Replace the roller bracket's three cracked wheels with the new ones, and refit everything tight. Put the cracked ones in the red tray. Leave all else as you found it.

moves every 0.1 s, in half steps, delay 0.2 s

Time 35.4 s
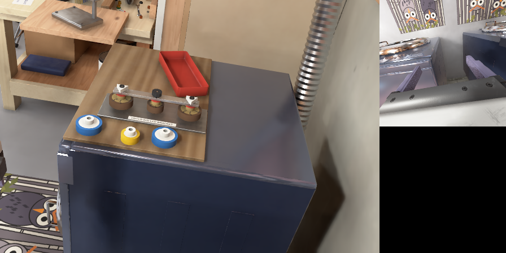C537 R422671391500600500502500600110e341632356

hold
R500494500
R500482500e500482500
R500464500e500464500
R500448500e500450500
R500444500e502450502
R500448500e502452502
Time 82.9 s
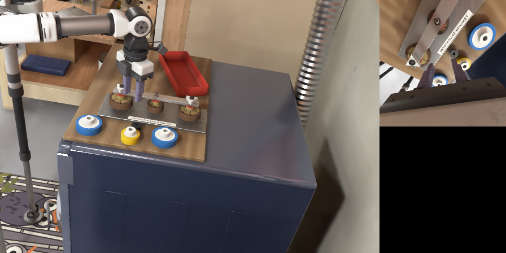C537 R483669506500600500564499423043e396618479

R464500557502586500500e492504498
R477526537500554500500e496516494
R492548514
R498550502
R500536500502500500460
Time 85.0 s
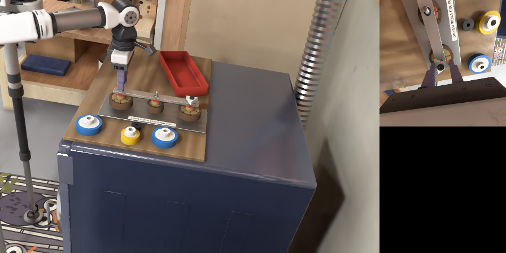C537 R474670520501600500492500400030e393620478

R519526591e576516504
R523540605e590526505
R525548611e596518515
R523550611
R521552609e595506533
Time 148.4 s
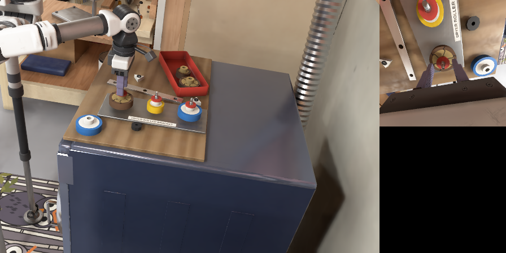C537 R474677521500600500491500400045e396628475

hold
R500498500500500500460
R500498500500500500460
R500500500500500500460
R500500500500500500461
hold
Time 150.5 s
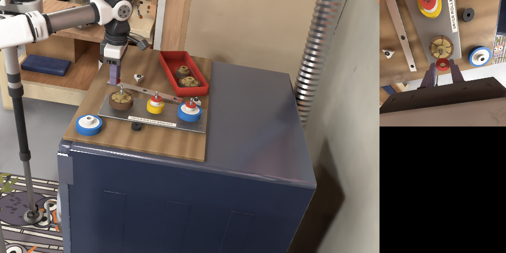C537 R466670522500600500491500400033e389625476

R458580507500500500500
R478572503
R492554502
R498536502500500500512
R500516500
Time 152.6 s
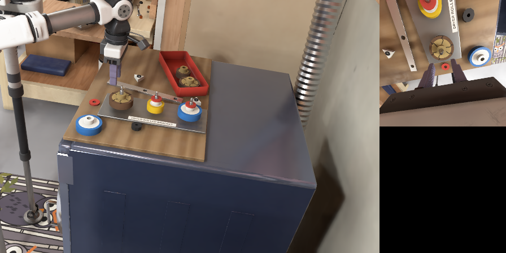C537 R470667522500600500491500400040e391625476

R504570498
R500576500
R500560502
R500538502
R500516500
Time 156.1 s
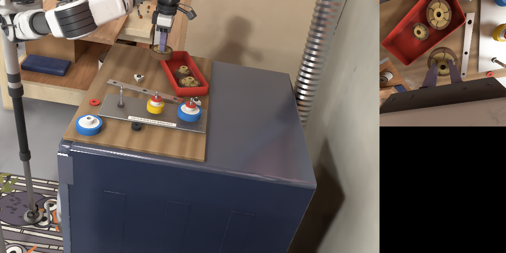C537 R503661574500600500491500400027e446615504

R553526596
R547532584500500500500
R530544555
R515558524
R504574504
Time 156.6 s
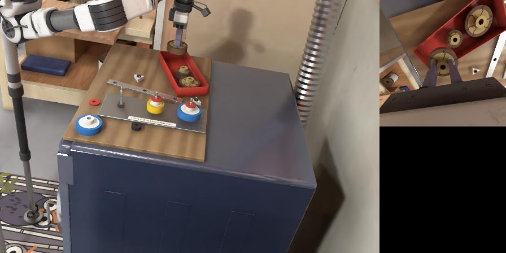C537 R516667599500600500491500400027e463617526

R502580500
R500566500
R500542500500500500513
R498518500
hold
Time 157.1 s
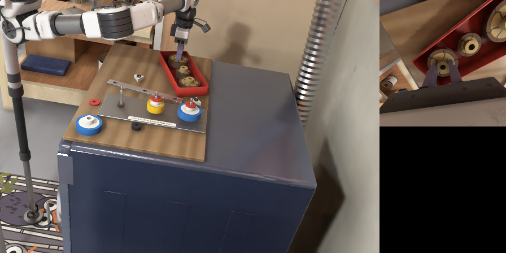C537 R518684602500600500491500400027e467625527

hold
hold
hold
hold
hold
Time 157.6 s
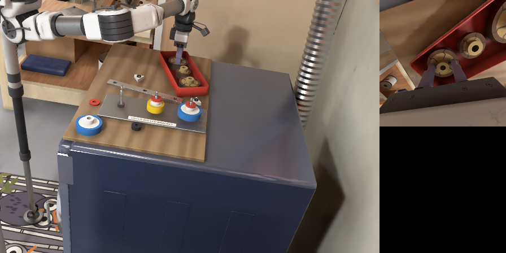C537 R518686602500600500491500400040e467626527

R502478500
R500458496
R491450484
R479458467
R466466439e464486441
R453470414500500500500
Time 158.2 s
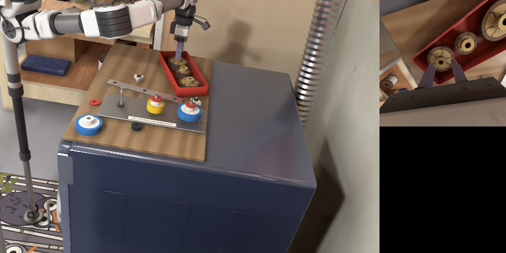C537 R517679600500600500491500400040e466623527

R443476400
R439478398
R439482396500500500500
R439484396
R439488396
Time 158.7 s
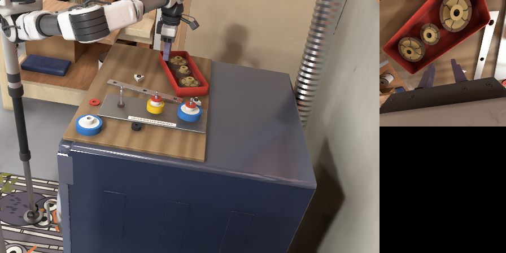C537 R504672578500600500491500400040e452619508

R439488396
R441490394
R439492394
R439494396e398522445
R439496396
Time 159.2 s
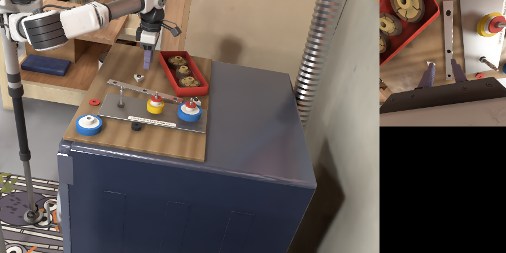C537 R489669552500600500491500400040e429619489

R441496396
R439498396
R439502396
R439506396
R439510396e392516493
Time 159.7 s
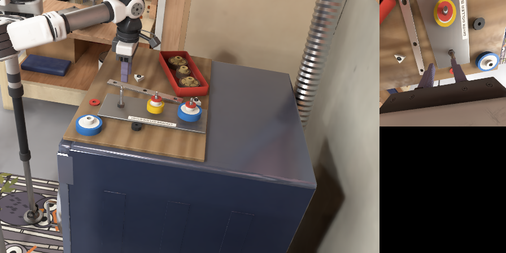C537 R474668526500600501491501400040e402624477

R439514398e392498505
R439522400
R445532406
R458544427
R474550451
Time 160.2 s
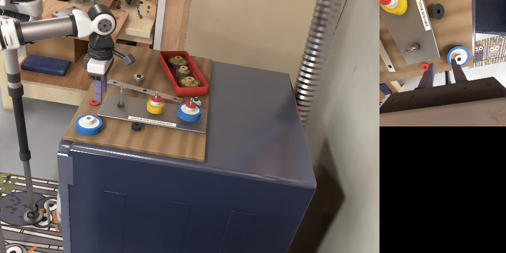C537 R459672501500600501491501400040e375628476

R487538478
R496520494
R500508500
R500506500
R500504500
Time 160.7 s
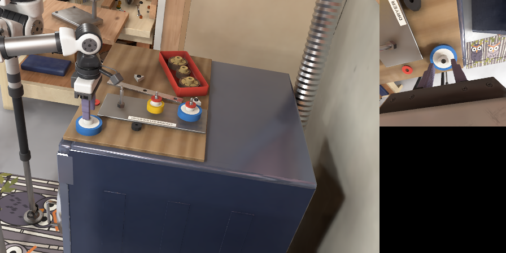C537 R454681492500600501491501400040e366635476

hold
hold
R500514498
R502526496
R502532498
R502524500
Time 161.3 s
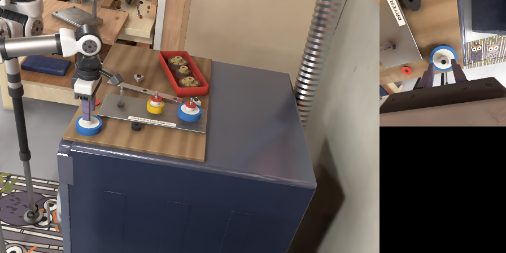C537 R454682492500600500491500400040e366636476

R500514500
hold
hold
R500500500500500500460
hold
hold
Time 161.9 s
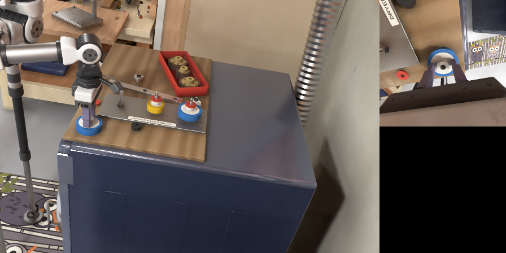C537 R455687491500600500491500400040e366639475

hold
hold
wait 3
R502478502
R506456510
R519432529
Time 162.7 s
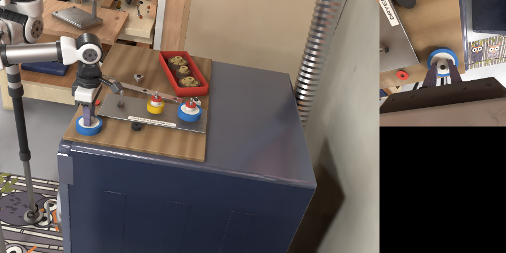C537 R455687491500600500491500400027e366639475

R532422549
R544422565
R550430576
R553440582
R553448584
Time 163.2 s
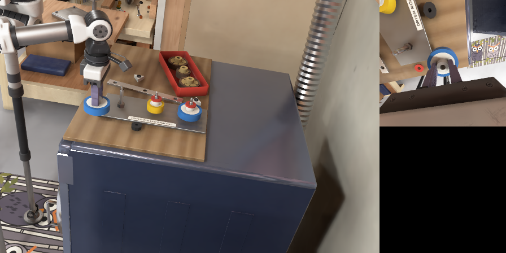C537 R460672500500600500491500400027e374629476

R552466578
R542488565
R527520541
R511544516
R502550502
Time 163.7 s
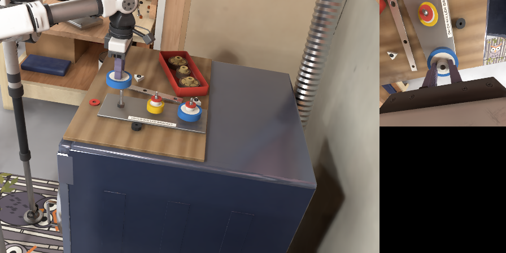C537 R473661519499600500491500400027e393618478

R498540498
R498522500
R500508500
hold
hold
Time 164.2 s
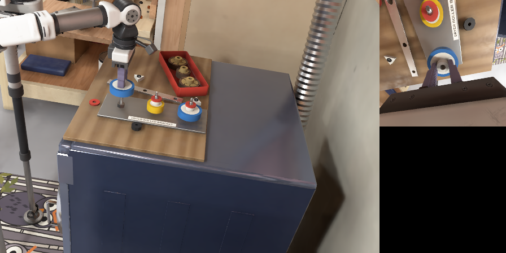C537 R474671521500600500491500400027e395622477

R500512500
R500526500
R500542500
R500548500
R500542502
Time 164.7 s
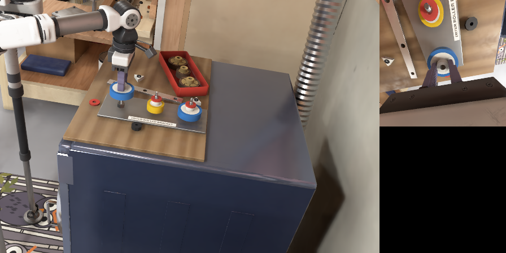C537 R474674521500600500491500400027e395623477

R500530500500500500513
R500514500
hold
hold
hold
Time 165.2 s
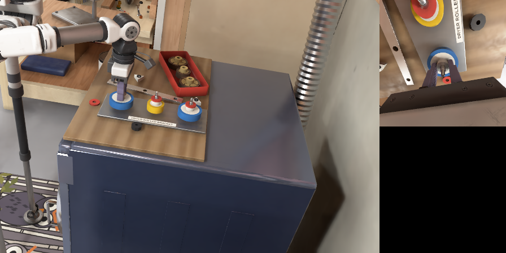C537 R474682521500600500491500400027e395627476

R500500500
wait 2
R500482500
R500460500
R500434498
R496426500500500500505
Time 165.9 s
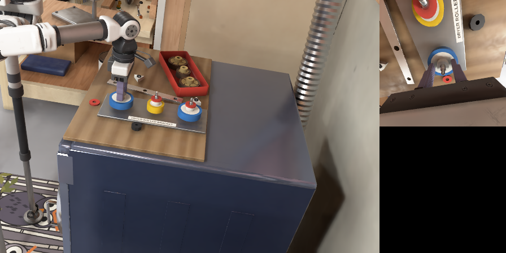C537 R474680521500600500491500400040e395626476

R484442501
R468474505
R448516506
R432546510
R426568510
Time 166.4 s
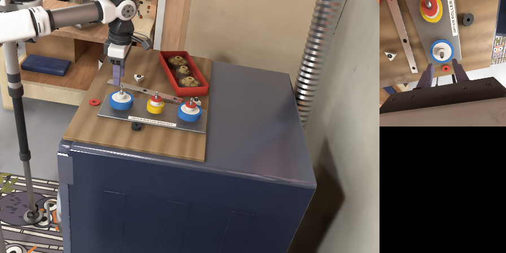C537 R470668522500600500491500400045e392620478

R430574510500500500500
R448570508e454544491
R466560507e468536491
R484540503
R494520500
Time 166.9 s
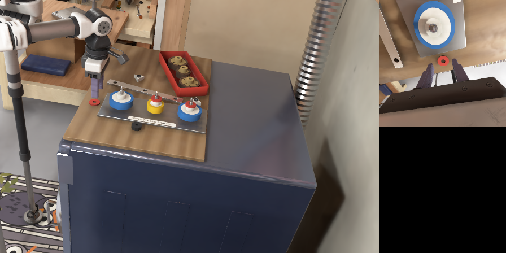C537 R454684524500600500491500400045e378628475

R500508500
R500506500
hold
hold
hold
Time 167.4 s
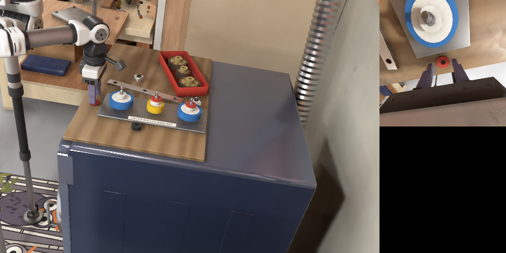C537 R452689524500600500491500400045e376631475

R502508500
R502518500
R500520500
R500516500
hold
R500504500
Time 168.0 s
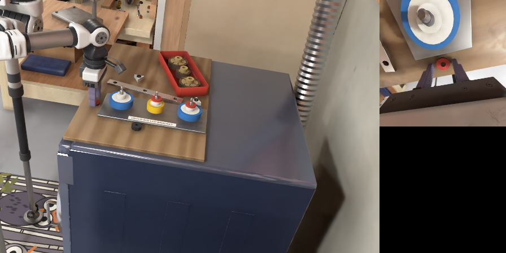C537 R452692524500600500491500400045e376633474

hold
R500500500500500500460
R500500500500500500460
R500500500500500500460
hold
R500500500500500500467
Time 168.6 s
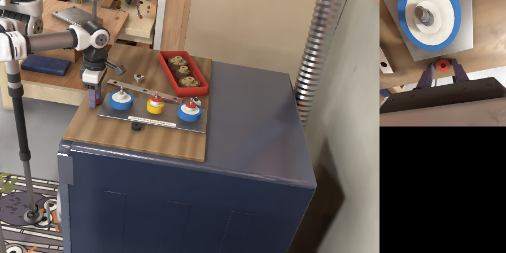C537 R453693524500600500491500400038e377633474

hold
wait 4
R502478500
R506454498
R524428495
R544414493
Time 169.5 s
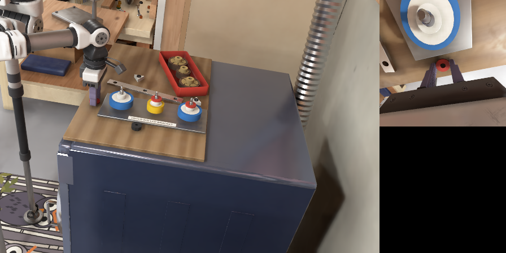C537 R453690524500600500491500400033e377632474

R564408492
R574414490
R576430488
R568454490
R544498493
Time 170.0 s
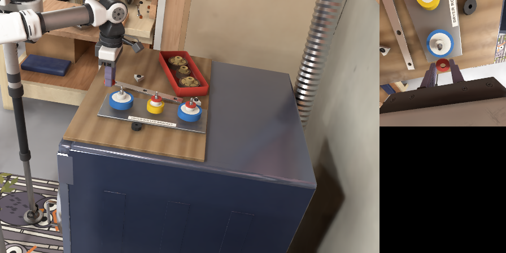C537 R466669522500600500491500400033e387622477

R522536497
R506554500
R500554500
R498546500
R500536500
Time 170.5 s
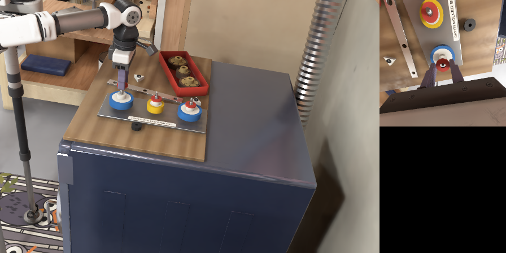C537 R475673521500600500491500400033e395622477

R500520500
R500508500
R500502500
hold
hold
R500502500500500500512
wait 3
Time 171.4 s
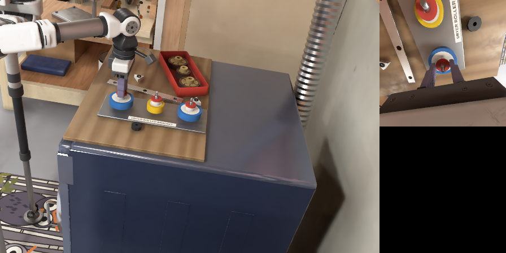C537 R474679521500600500491500400033e395625476

hold
hold
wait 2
R500478500
R500452500
R500430500
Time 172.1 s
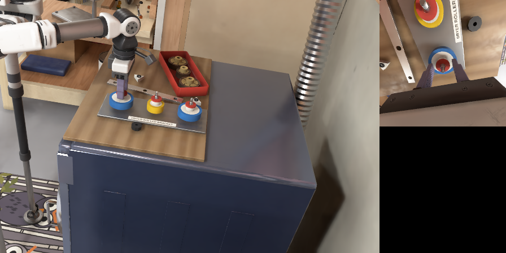C537 R474679521500600500491500400045e395625476

R502428504500500500493
R515458526500504500500
R532500553500508500500
R546536575500510500500
R551554584500514500500e596522513
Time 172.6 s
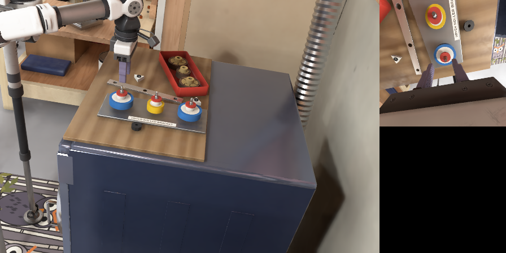C537 R476666525500600500489500401045e397618479

R551566588500516500500e608546513
R549572584502516500500
R540568567502512500500
R527560547500510498500
R513540522
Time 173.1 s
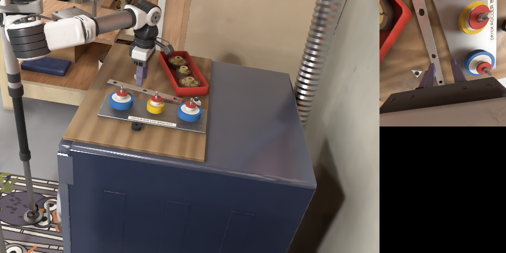C537 R488680545499600500477500403038e420623483

R504522508
R502508500
R500506500
hold
hold
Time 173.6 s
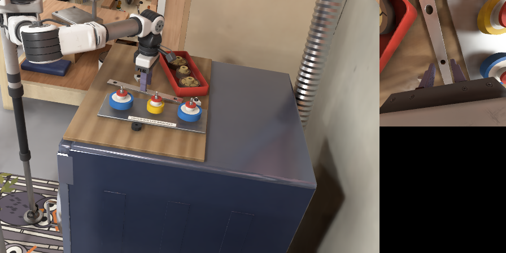C537 R491688549500600500474500403038e427626485

hold
R500510500
R500520500
R500524500
R500518500
hold
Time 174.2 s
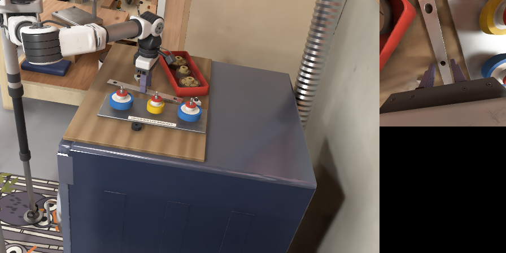C537 R491690549500600500474500403038e427627485

hold
hold
R500500498500500500462
hold
hold
hold
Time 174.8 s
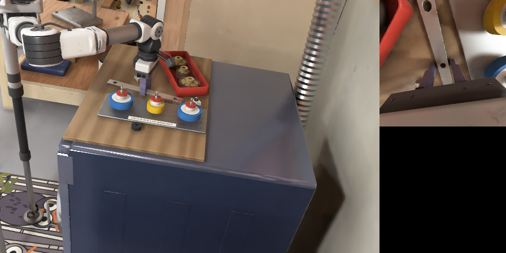C537 R491692549500600500474500403038e427628484

hold
hold
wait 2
R500482500
R500462498
R507442480500496500500
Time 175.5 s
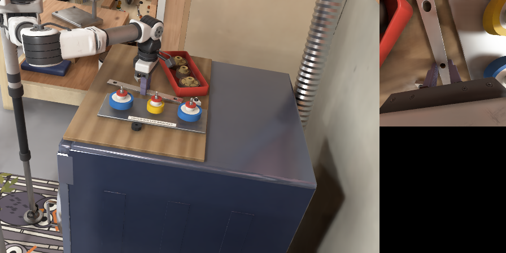C537 R491692549500600500474500403026e427628484

R513434458500492500500
R522428435500490500500
R527426419500488500500
R531428409500486500500
R531436407500484502500
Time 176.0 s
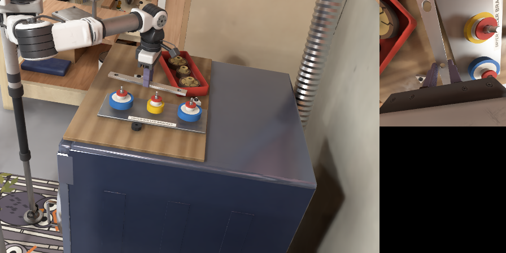C537 R493679542500600500478500402026e423624484

R529464417500486502500
R524494433498490500500
R513530458
R505550482
R500554498e502534490
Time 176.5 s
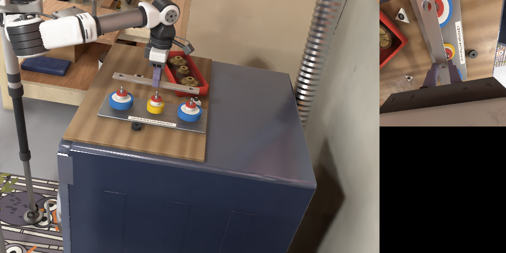C537 R501667521500600501490501400026e420622483

R500540502e502528492
R500522502e502516496
Re500502500
hold
hold
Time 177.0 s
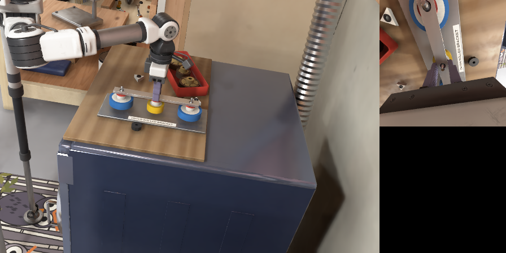C537 R501677519500600500491500400026e419628481

hold
R500500500
hold
hold
hold
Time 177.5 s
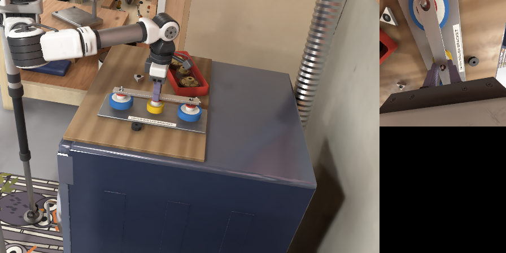C537 R501677519499600500491500400026e420628481

R500500500500500500512
hold
hold
hold
hold
